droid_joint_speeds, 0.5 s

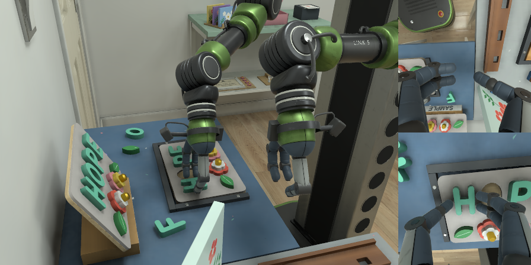R joints -36 9 70 31 -49 118, 465 97 792, 12 -2 -99, -16 -99 0, 40, tips 0 -29 145, 12 28 146, -12 28 146. L joints 0 -17 112 -38 -83 -107, 375 290 881, 0 0 -100, 30 95 0, 27, tips 0 23 129, 12 -21 131, -12 -21 131. Torso joints 738. Base. Camera 709 667 1268, -35 -79 -50, -91 41 0

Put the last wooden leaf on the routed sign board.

[0.29, -0.10, 0.33, 0.04, -0.33, -0.01, 0.65, 0.000, 0.000, 0.000, 0.000, 0.000, 0.000, 0.000, 0.002, 0.002, 0.00, 0.00, 0.00, 0.00, 0.00, 0.00, 0.78, 0.000, 0.000, 0.000, 0.000, 0.000, 0.000, 0.000, 0.000, 0.000, 0.000, 0.000, 0.000, 0.000]
